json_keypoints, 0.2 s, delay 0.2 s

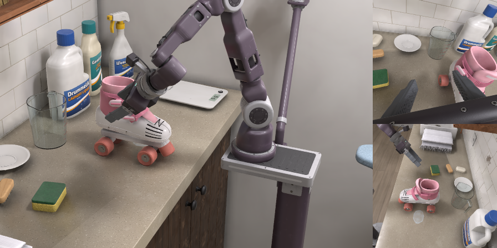R 448 179 232, 73 -27 -62, 1 -91 41, 73. Camera -248 1512 964, 31 -83 -46, -93 -36 2
{"arm": {"points": [359.7, 211.4, 307.2, 447.2, 221.1, 213.5, 448.1, 136.3, 251.5]}}

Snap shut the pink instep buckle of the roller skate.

{"arm": {"points": [356.0, 215.5, 314.8, 444.3, 242.1, 214.2, 445.0, 123.5, 267.4]}}
